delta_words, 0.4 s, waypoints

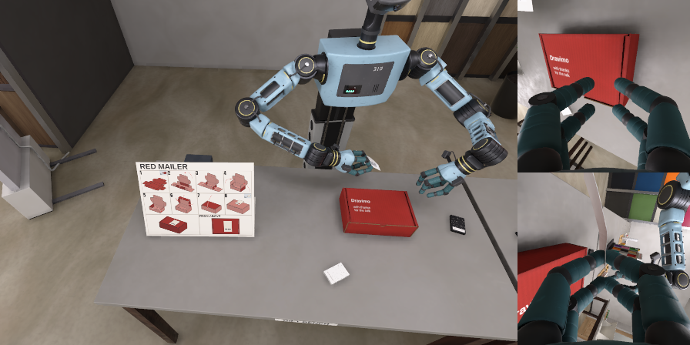R 408 797 727, 94 33 5, 32 -94 14, 0, tips 19 -3 130, 19 6 131, -19 6 130, -19 -3 131. L 589 801 616, -47 88 4, 88 47 -7, 22, tips 19 19 131, 19 -18 131, -19 -19 131, -19 19 131. Base. Camera 986, -1 75 66, 100 1 0

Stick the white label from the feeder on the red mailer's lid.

R left 1 cw 1t500525483i500461467m500463470r500538466 L left 1 tipaway 0 close 1t500500500i500500500m500500500r500500500 B509520497
